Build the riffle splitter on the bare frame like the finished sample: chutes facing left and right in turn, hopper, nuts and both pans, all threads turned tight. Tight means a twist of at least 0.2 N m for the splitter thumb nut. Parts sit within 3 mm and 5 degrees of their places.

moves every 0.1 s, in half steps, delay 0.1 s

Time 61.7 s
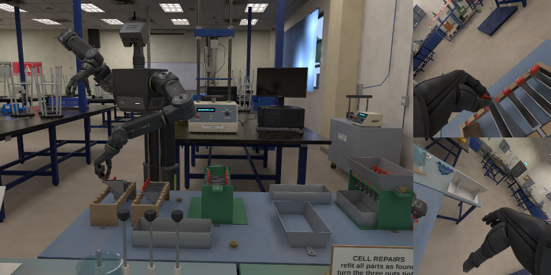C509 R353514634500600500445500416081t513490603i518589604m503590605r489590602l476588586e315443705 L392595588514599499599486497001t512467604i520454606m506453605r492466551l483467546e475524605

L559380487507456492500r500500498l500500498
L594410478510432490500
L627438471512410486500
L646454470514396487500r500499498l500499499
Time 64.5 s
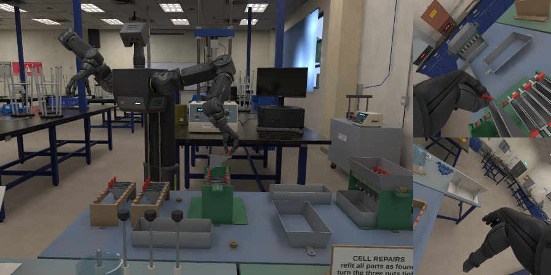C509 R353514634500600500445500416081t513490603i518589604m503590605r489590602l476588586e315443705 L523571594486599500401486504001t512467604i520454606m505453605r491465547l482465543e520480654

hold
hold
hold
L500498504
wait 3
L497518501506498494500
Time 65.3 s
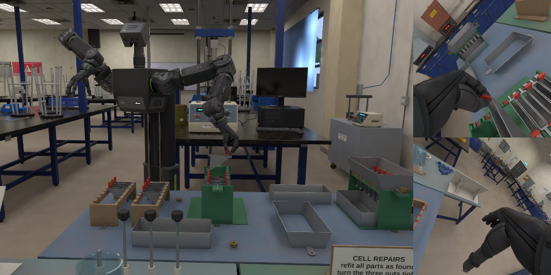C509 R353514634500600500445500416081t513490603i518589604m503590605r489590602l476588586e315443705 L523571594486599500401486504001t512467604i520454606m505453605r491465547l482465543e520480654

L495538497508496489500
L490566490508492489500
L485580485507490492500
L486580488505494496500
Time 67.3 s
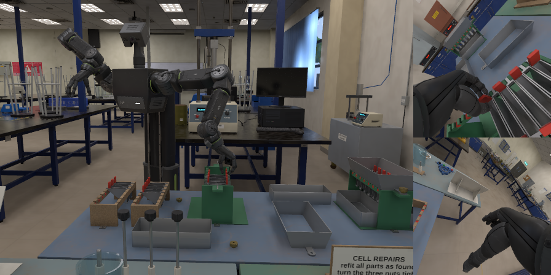C509 R353514634500600500445500416081t513490603i518589604m503590605r489590602l476588586e315443705 L521592591493600505400493501018t513476605i520446605m506446605r492466553l482467547e517492639

L477434492500522500500r500500502l500500501
L449452481499548502500r500500501
L421476469499574502500l500500501
L397494460501596503500
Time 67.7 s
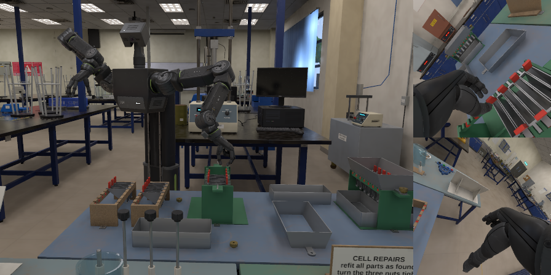C509 R353514634500600500445500416081t513490603i518589604m503590605r489590602l476588586e315443705 L517582590493600506401492513018t513476605i520446605m506446605r492466555l482468549e518487643

L383502460501610503500l500499501e497512489
L378504464501616503500
L376506469500616504500
L378508478503616504500
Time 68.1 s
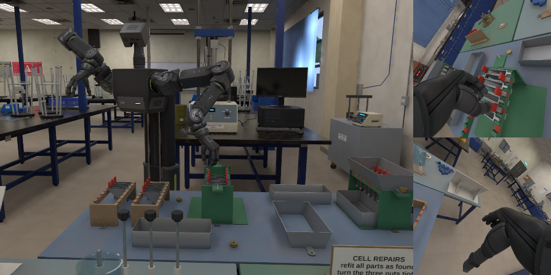C509 R353514634500600500445500416081t513490603i518589604m503590605r489590602l476588586e315443705 L499582582497599510426491566018t513476605i520446605m506446605r492466555l482467550e518488641

L380512483503618504500
L380514490503618504500
L382516496503618504500
L384518501503616504500
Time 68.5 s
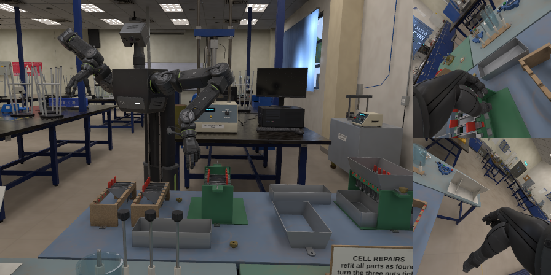C509 R353514634500600500445500416081t513490603i518589604m503590605r489590602l476588586e315443705 L479584579504599512485488598018t513476605i520446605m506446605r492466555l482467550e516491638

L385522506503616504500
L386524514503618504500
L387526521503618504500
L390528527503616504500
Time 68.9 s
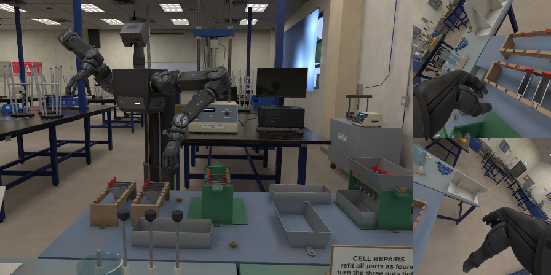C509 R353514634500600500445500416081t513490603i518589604m503590605r489590602l476588586e315443705 L459588579511599510551486585018t513476605i520446605m506446605r492466555l482467550e513496632

L392530532503616504500
L396534537504612502500
L404538539504604502500
L427558534502578501500e450572462
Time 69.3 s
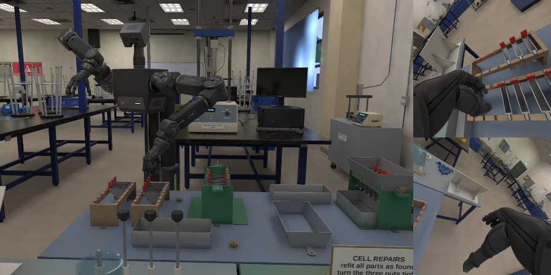C509 R353514634500600500445500416081t513490603i518589604m503590605r489590602l476588586e315443705 L441593583514599504593485534018t513476605i520446605m506446605r492466555l482467550e508507625

L454576523501550503500
L477578513499526502500
L493564508
L500538504
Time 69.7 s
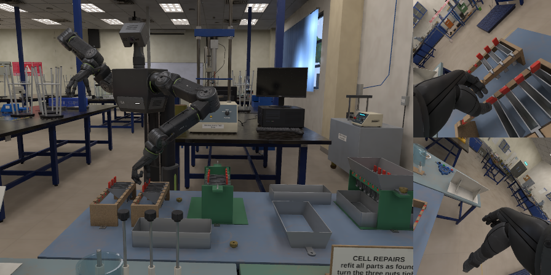C509 R353514634500600500445500416081t513490603i518589604m503590605r489590602l476588586e315443705 L431605587514599500599486498018t513476605i520446605m506446605r492466555l482467550e500519619

hold
hold
L498500504
hold
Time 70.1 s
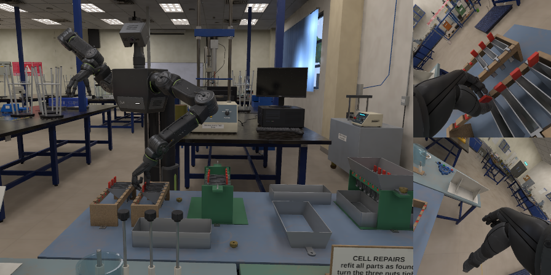C509 R353514634500600500445500416081t513490603i518589604m503590605r489590602l476588586e315443705 L431610587514599499599486496018t513476605i520446605m506446605r492466555l482467550e499521619

hold
L499500502t500494499i500503500m500505500
L499502502502498501500
Lt500494500i500503501m500505500
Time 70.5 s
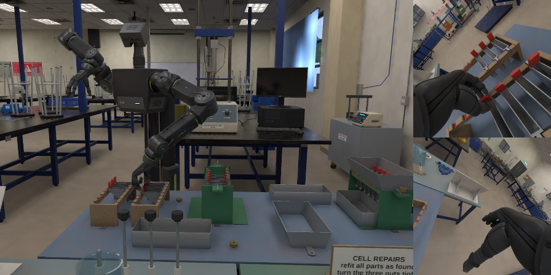C509 R353514634500600500445500416081t513490603i518589604m503590605r489590602l476588586e315443705 L431610587514599499599486496013t513473604i520447605m506448605r492466555l482467550e499522619

Lt500496500i500503500m500505500
Lt500496500i500505500m500505500
Lt500495500i500505500m500505500
Lt500501500i500505500m500500499
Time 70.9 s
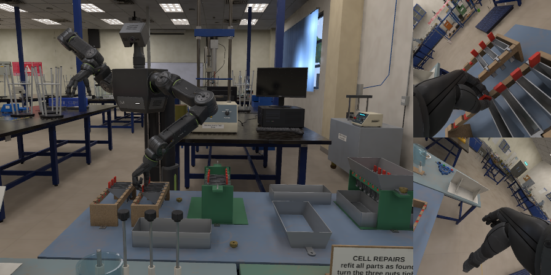C509 R353514634500600500445500416081t513490603i518589604m503590605r489590602l476588586e315443705 L431610587513599500599487497004t513469605i520452605m506453606r492466555l482467550e498522619

L501494503i500505500
L501478503t500494498i499502499m499504498
L501452503t501486496i498503498m499507498r500500498l500500499
L499408502t502480493i498505497m499509497l501500498
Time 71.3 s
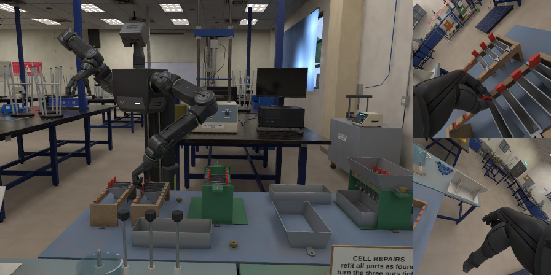C509 R353514634500600500445500416081t513490603i518589604m503590605r489590602l476588586e315443705 L431609587513599500599487497003t513470605i520454606m505454605r492466555l482467550e499521619

L501370503t502480492i498507497r500500497
L508348507500500496500t502482493m499509496l501500498
L522350510499500488500i499508497r500500498l500500498
L556378514498502474500t501483493r500500498l500500498
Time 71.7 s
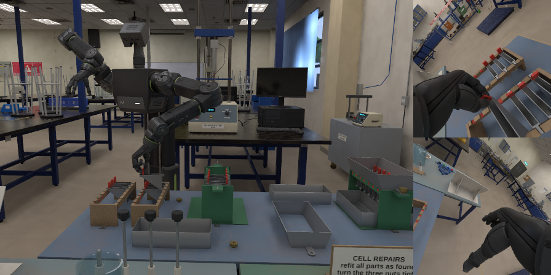C509 R353514634500600500445500416081t513490603i518589604m503590605r489590602l476588586e315443705 L432588587515599500599485497001t513468605i519453605m504455605r492466552l483467548e504512621

L592412520499500461500
L627438525500500457500r500500498l500500498
L649452530500500462500
L662460533r500500498l500499498e547410586
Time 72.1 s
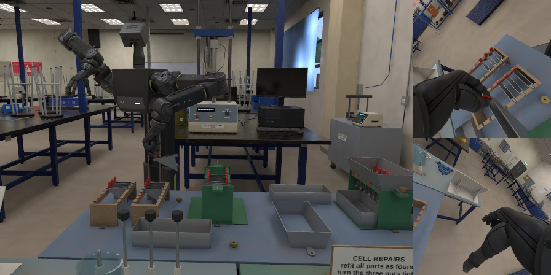C509 R353514634500600500445500416081t513490603i518589604m503590605r489590602l476588586e315443705 L448573590534594498594466497001t513468605i520453605m504455605r492466550l482467545e510500627

L668466534500500491500e542410600
L673474534501500510500e539420614
L673480534503500524500t500483493m500509495r500499499l500499499e532442613
L661488530501500537500e527476601
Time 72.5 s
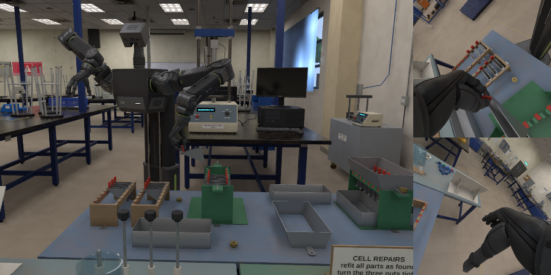C509 R353514634500600500445500416081t513490603i518589604m503590605r489590602l476588586e315443705 L477567595537593499593463497001t513468605i520453605m504455605r492466549l482466544e518484644

L639498525501500541500
L595516517501500532500
L553530511501500519500r500499499
L520528506501500507500
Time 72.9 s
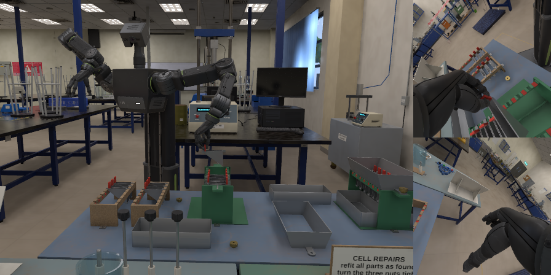C509 R353514634500600500445500416081t513490603i518589604m503590605r489590602l476588586e315443705 L498568599516599499599484497001t513468605i520454605m504455605r492466548l482465543e522483658

hold
hold
hold
hold
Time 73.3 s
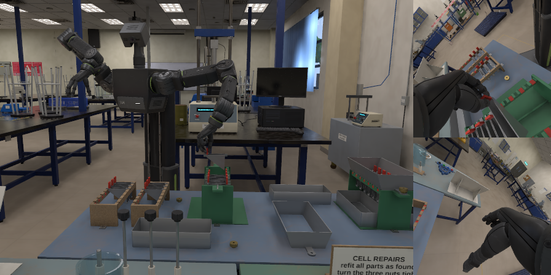C509 R353514634500600500445500416081t513490603i518589604m503590605r489590602l476588586e315444705 L499571599514599500599486497001t513468605i520454605m504455605r492465547l482465543e523485658

hold
L502518501496510498500
L503540499492518498500
L506566494492522498500
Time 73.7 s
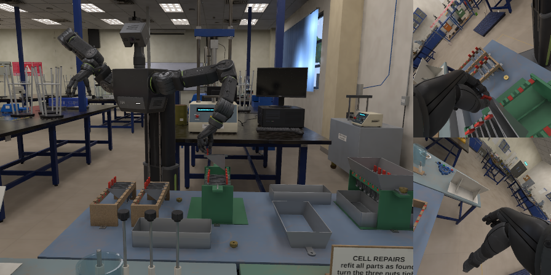C509 R353514634500600500445500416081t513490603i518589604m503590605r489590602l476588586e315443705 L500573600514599498599486494001t513468605i520454605m504455605r492465547l482465543e523485658

L508580489494518499500
L509580491
L509568496
L506550501499498497500t499483494i498508497m501510495r499499500
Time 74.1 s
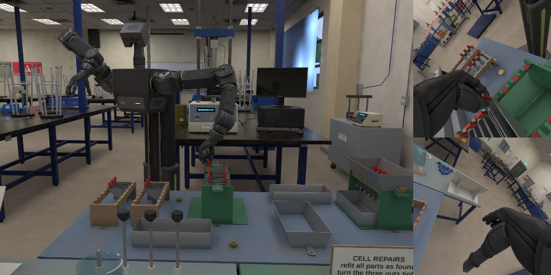C509 R353514634500600500445500416081t513490603i518589604m503590605r489590602l476588586e315443705 L501586597514599494598485485001t513468605i520454605m504455605r492465547l482465543e522491651

L504536502t499487496i498506498m501508496
L501522503500496500500t500495499i500502500m500503499r500500499
L499510502500496500500t500500499i500499500m498500500r501501500
Lt500501500i500498500m498499500
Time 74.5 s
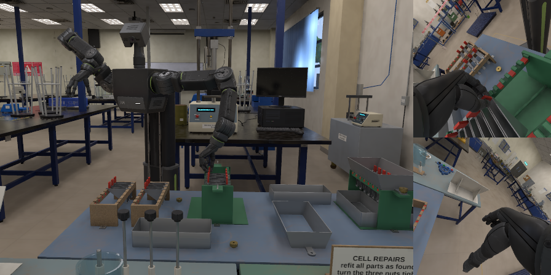C509 R353514634500600500445500416081t513490603i518589604m503590605r489590602l476588586e315443705 L502593597515599495598485487003t513470605i520453606m505455606r492464547l482465543e521494647

L499500502t500501500i500498500m499498500
Lt500502500i500497500m499497500
Lt500505499i500494500m499493500r500500501l500500501
Lt500505499m500493500r499500503
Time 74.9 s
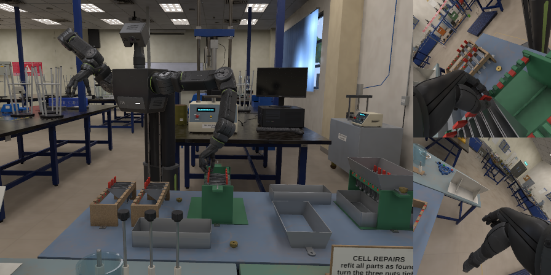C509 R353514634500600500445500416081t513490603i518589604m503590605r489590602l476588586e315443705 L502593597515599495598484488008t513472605i520451605m504452606r492465547l482465543e521495647

Li500496500m501495500r499501503l500502504
Lr500501505l500501503
Lm501499500l501502503
L500486504r500500503l501501503
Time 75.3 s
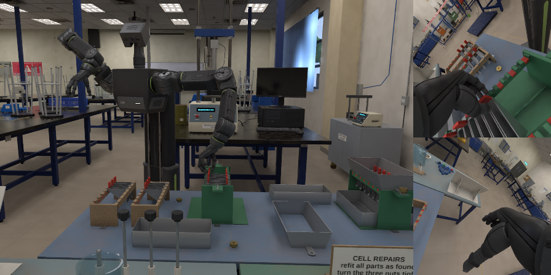C509 R353514634500600500445500416081t513490603i518589604m503590605r489590602l476588586e315443705 L502593597515599495598484488017t513476604i520446605m504446606r492466552l482467546e521495647

L500466504
L491446504r500500502
L475434505l500500501
L443444505
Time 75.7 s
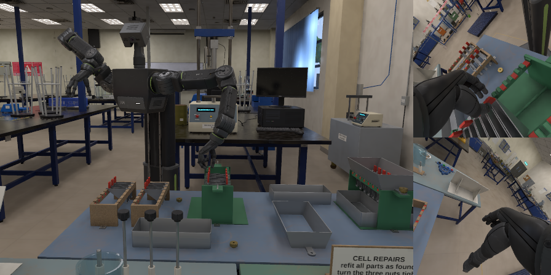C509 R353514634500600500445500416081t513490603i518589604m503590605r489590602l476588586e315443705 L501587597515599494598484488018t513476604i520446605m505446606r492466555l482468549e521493649

L398466504500498500500
L359488504502496501500
L334502504
L326508506501496503500
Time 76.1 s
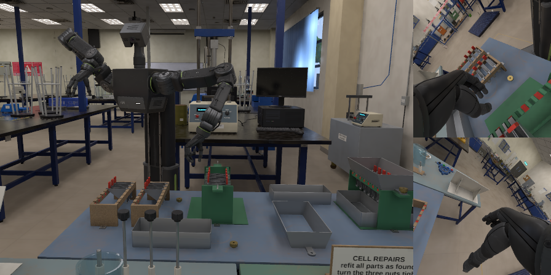C509 R353514634500600500445500416081t513490603i518589604m503590605r489590602l476588586e315443705 L484582597516599495598484489018t513476604i520446605m505446606r492466555l482468550e521490649

L322510506501496503500
L321514508501494503500
L321518508501494503500
L321522508501494503500
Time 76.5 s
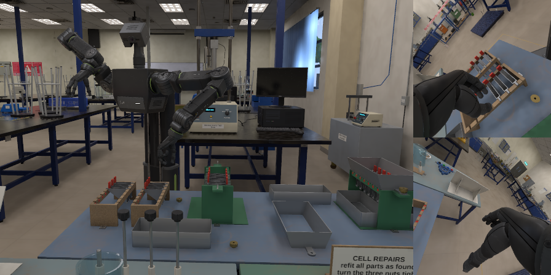C509 R353514634500600500445500416081t513490603i518589604m503590605r489590602l476588586e315443705 L454584598516599497598484491018t513476604i520446605m505446606r492466555l482468550e516494637

L322524506
L322528506501496503500
L324532505501496503500e392586410
L326536506501494503500e378584418
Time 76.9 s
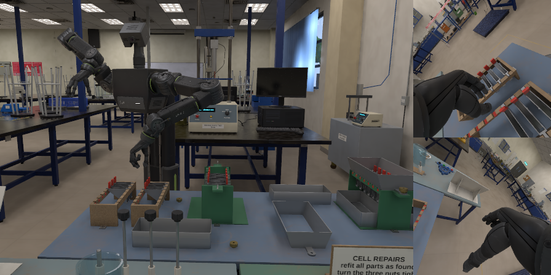C509 R353514634500600500445500416081t513490603i518589604m503590605r489590602l476588586e315443705 L424589598515599498599485494018t513476604i520446605m505446606r492466555l482468550e505509621

L332538505
L356554506500496500500
L397576506
L441588504
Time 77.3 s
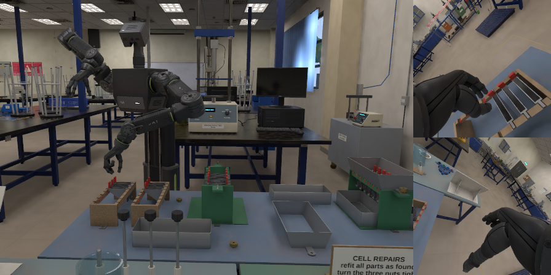C509 R353514634500600500445500416081t513490603i518589604m503590605r489590602l476588586e315443705 L397596598514599500599486496018t513476604i520446605m505446606r492466555l482468550e484523609

L476580503
L495558502
L502532501
hold
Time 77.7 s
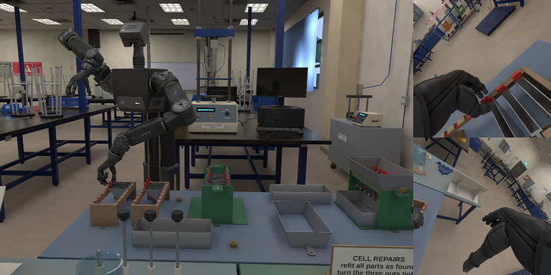C509 R353514634500600500445500416081t513490603i518589604m503590605r489590602l476588586e315443705 L392609599514599500599486496018t513476604i520446605m505446606r492466555l482468550e475531608

hold
hold
hold
hold
hold
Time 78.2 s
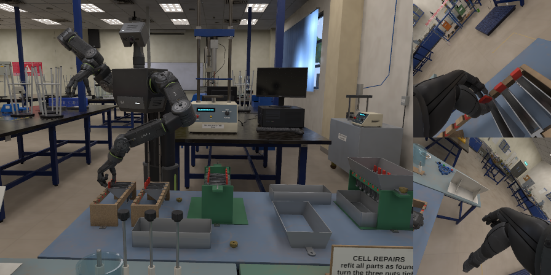C509 R353514634500600500445500416081t513490603i518589604m503590605r489590602l476588586e315443705 L392610598514599499599486496018t513476604i520446605m505446606r492466555l482468550e474532608

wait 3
L502500501499500502500t500496500i500505500m500505500
hold
L502500501501500503500i500506500m500506500
Lt500496501i500506500m500506500
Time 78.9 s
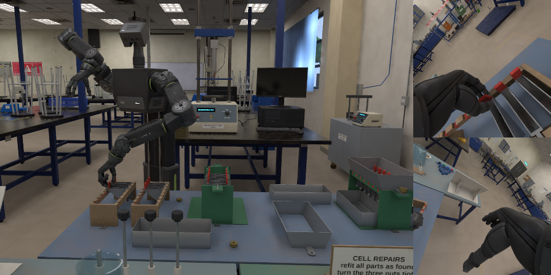C509 R353514634500600500445500416081t513490603i518589604m503590605r489590602l476588586e315443705 L392610598514599499599486496011t513473604i520450606m505450606r492466555l482468550e475532608

Li500506500m500506500
Lt500495500i500506500m500506500
Lt500495499i500502499m500501499
L501496503t500492497i499504498m500504497
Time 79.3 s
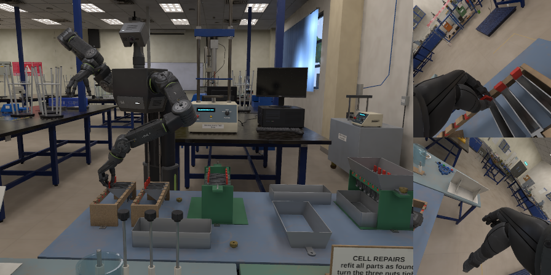C509 R353514634500600500445500416081t513490603i518589604m503590605r489590602l476588586e315443705 L392610598513599500599487496003t513471605i521455606m505455607r492466555l482468550e475532608

L501480503t501485495i498507497m500506496r500500498l500499498
L501456503t502482493i497509496m500509495l501500498
L498414504r500500497l501500498
L501376503500498500500t502482493l501500498
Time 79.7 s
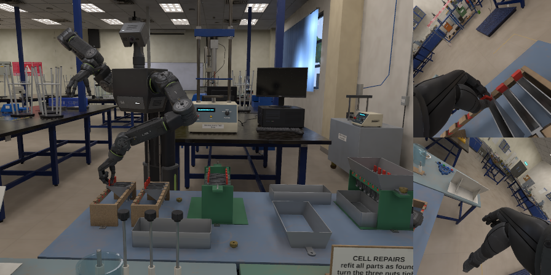C509 R353514634500600500445500416081t513490603i518589604m503590605r489590602l476588586e315443705 L392606598513599500599487496001t513469605i520455605m506455605r492466553l482467548e476531608

L509356500502492496500r500500498
L525356495506480494500r500500498l500500498
L559382487512456486500e554434506
L595412476518432480500r500500498l500500498
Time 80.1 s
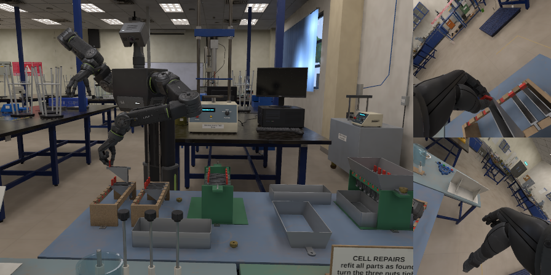C509 R353514634500600500445500416081t513490603i518589604m503590605r489590602l476588586e315443705 L394583598515599502599485503001t513469605i519455605m507455605r492466551l483467546e482522607

L625440470522412476500
L644456469523400474500r499500498l500499499
L656464473523392474500
L660470477520388475500
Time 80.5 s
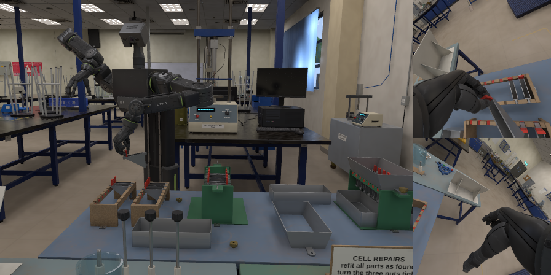C509 R353514634500600500445500416081t513490603i518589604m503590605r489590602l476588586e315443705 L415573593521595523583470547001t513469605i519455605m507455605r492466549l482467544e495511613

L662472483515388476500r500499499l500499499
L665474489512386477500
L667476497507386479500
L669478502504386480500
